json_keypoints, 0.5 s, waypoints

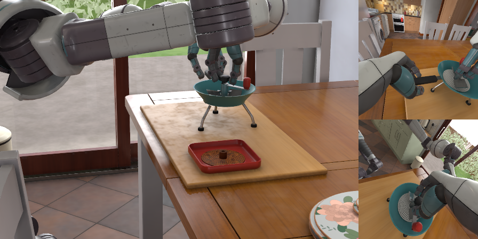R 663 -265 940, 2 0 -100, -11 99 0, 36, tips 22 30 153, 34 86 155, 9 86 154. L 742 -99 902, -25 -56 -79, -91 41 0, 30, tips 21 -33 153, 30 -83 155, 6 -83 155. Camera -465 -1500 1406, 58 74 -34, 79 -61 1
{"right": {"points": [661.1, -264.6, 1059.5, 666.0, -292.9, 939.7, 660.0, -237.0, 939.4], "thumb": [21.8, 29.8, 153.1], "index": [34.1, 86.3, 154.5], "middle": [9.1, 86.5, 154.2]}, "left": {"points": [772.2, -32.3, 996.5, 719.3, -89.2, 901.7, 765.0, -109.7, 901.7], "thumb": [21.1, -32.5, 153.0], "index": [30.0, -83.0, 154.6], "middle": [5.8, -83.1, 154.5]}}

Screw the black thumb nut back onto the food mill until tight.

{"right": {"points": [666.4, -261.1, 1060.2, 693.5, -270.3, 940.4, 640.2, -252.7, 940.1], "thumb": [22.0, 29.8, 153.1], "index": [34.1, 86.2, 154.5], "middle": [9.1, 87.1, 154.3]}, "left": {"points": [772.6, -31.7, 996.3, 719.8, -88.8, 901.6, 765.1, -109.1, 901.6], "thumb": [21.3, -33.3, 153.0], "index": [30.0, -83.1, 154.5], "middle": [5.9, -82.9, 154.4]}}
